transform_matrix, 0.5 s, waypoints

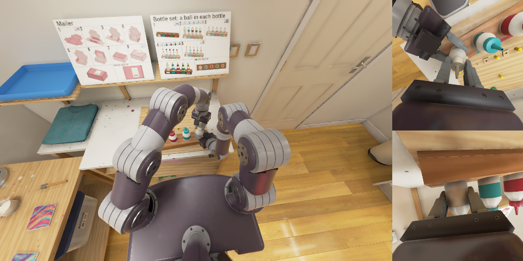R 451 -90 85, 83 36 -43, -40 92 1, 48. L 453 -90 159, -7 4 -100, 58 81 0, 32. Base. Camera 13 -10 806, 54 -7 -84, -13 -99 0
right matrix: -0.396 -0.399 0.827 0.451 -0.167 0.917 0.363 -0.090 -0.903 0.006 -0.430 0.085; gripper: 0.048
left matrix: -0.811 0.580 -0.071 0.453 0.579 0.814 0.045 -0.090 0.084 -0.005 -0.996 0.159; gripper: 0.032
base: 0.000 0.000 0.000

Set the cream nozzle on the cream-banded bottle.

right matrix: -0.395 -0.399 0.827 0.451 -0.167 0.917 0.363 -0.089 -0.903 0.005 -0.429 0.085; gripper: 0.038
left matrix: -0.803 0.581 0.134 0.449 0.573 0.814 -0.101 -0.087 -0.167 -0.004 -0.986 0.153; gripper: 0.022
base: 0.000 0.000 -0.001
